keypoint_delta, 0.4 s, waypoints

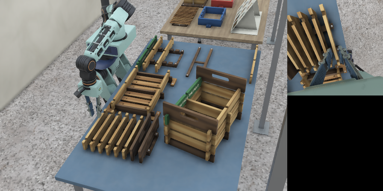R -305 1036 1227, -1 100 0, -94 -1 34, 26. Base. Camera 1944, -4 61 79, 100 7 0

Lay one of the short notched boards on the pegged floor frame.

R492509486504499496504502495 B500500500
